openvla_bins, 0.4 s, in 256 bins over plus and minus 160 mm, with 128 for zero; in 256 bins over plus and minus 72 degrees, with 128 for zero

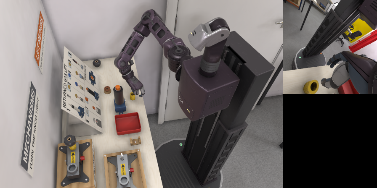R -23 -9 1420, -3 65 76, 81 46 -36, 40, tips 13 13 104, 20 65 105, 6 65 105, -8 34 55, -18 32 50. Base. Camera 1190, -1 -62 -78

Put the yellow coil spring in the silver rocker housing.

114 126 147 130 125 123 125 128 128 128 128 128 128 128 128 128 128 128 128 128 128 128 128 128 128
